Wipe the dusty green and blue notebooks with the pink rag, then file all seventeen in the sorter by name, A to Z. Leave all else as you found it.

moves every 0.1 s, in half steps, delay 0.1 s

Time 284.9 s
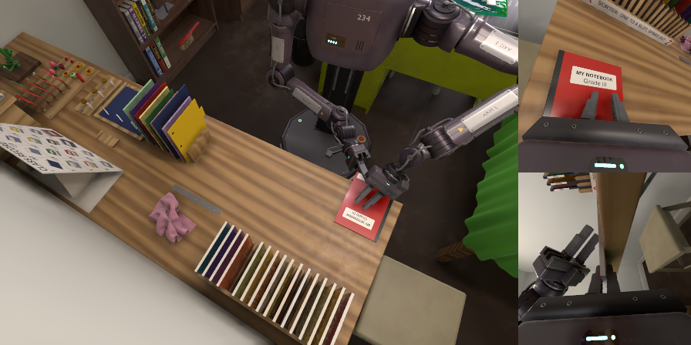C564 R577734344526501403500600501006e504717459 L566729323441569457421464550024e670647379

R498492501
hold
hold
hold
R499478503 L504470505504502498500
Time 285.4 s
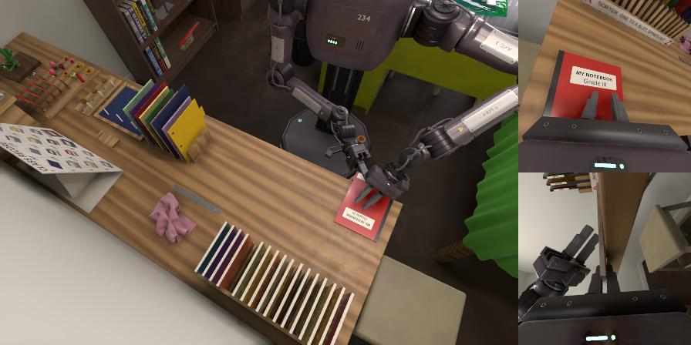C564 R577734344526501403500600501006e504717459 L566729323441568457422464550024e670647379

R496456502496500500500 L506432498509506501500
R480442509494498501500 L498410486514512507500
R460436517488496498500 L491412478520518511500
R434438524481492497500 L472414481521520513500e484474483
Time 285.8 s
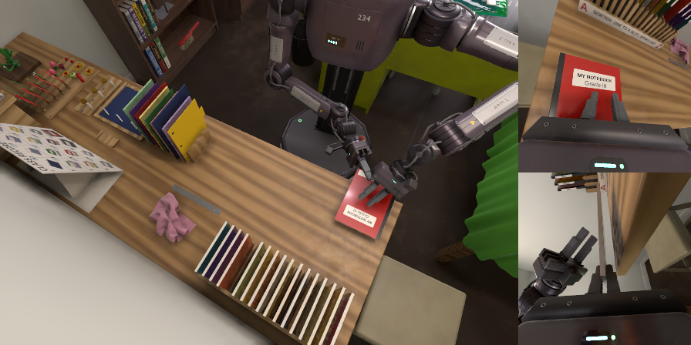C564 R576726344526499404500600499006e501717460 L567718322438570464425459552024e672644381

R417446531476490495500e406478520 L457414490518520512500
R408448535473490494500 L451410497514520512500
R406448535473490494500 L453408503513518510500
R408450535473490494500 L455406511513518510500
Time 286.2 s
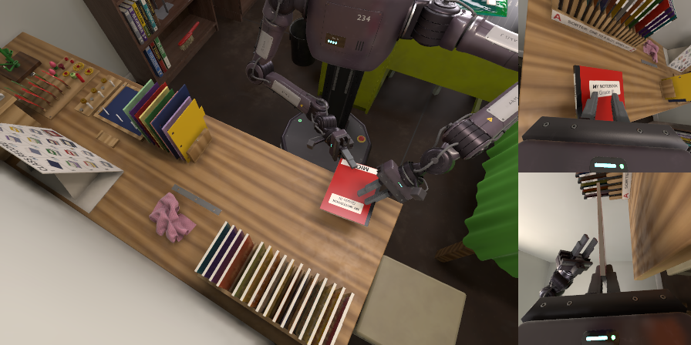C564 R556712351533481408505598481006e477710467 L557696319426566486439444556024e666638375

R410450534473490494500 L451404517513520510500
R408450535476490495500 L445410524514520507500
R406448535476490495500 L439416530514520507500
R406448535473490494500 L432420535512520508500
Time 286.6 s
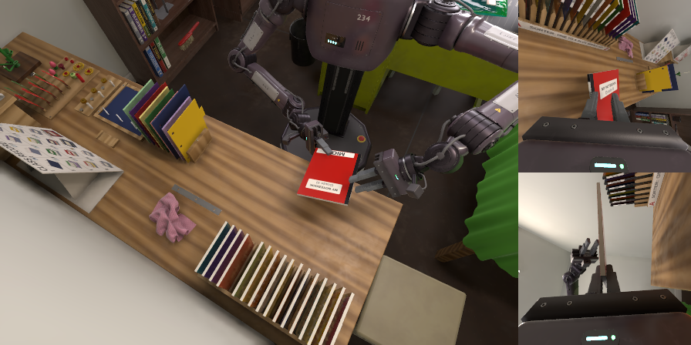C564 R536701359539463416511593465006e462701475 L546676322422562504451435558024e658633369

R411452536475490493500 L434426539511520506500e449470472
R428462531481492495500 L449440533513518505500
R448472522486496497500 L466456521511514506500
R474484511490498498500 L483478512506508504500
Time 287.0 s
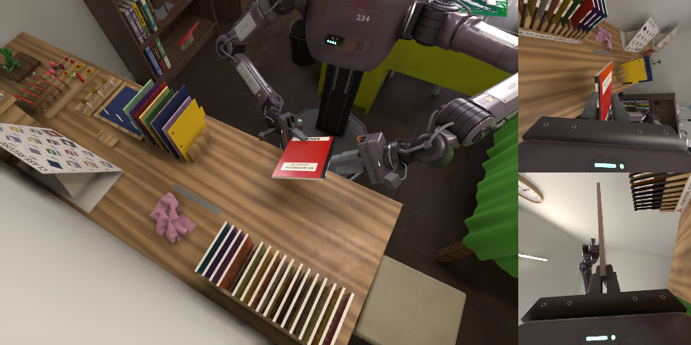C564 R520692365543450425517586452006e456695480 L534663329421558520462428558024e651628365

hold
hold
L503498501500500500500
hold
